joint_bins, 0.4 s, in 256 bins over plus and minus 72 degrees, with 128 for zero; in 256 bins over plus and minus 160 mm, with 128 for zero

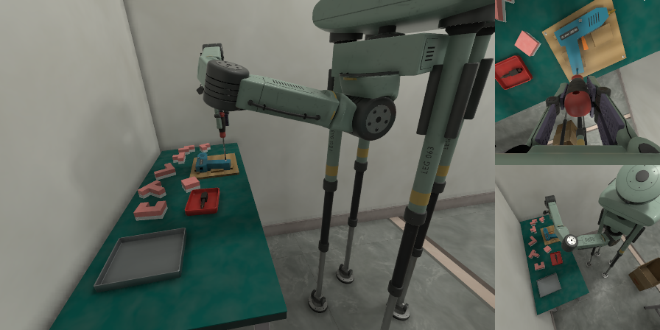R joints 27 105 77 95 74 101 -67, 343 -494 212, 0 0 -100, -85 -52 0, 32. Torso joints 604. Base. Camera 828 260 414, -57 -72 -41, -76 65 -7

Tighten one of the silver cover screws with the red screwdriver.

128 129 129 128 127 128 220 48 127 128 128 128
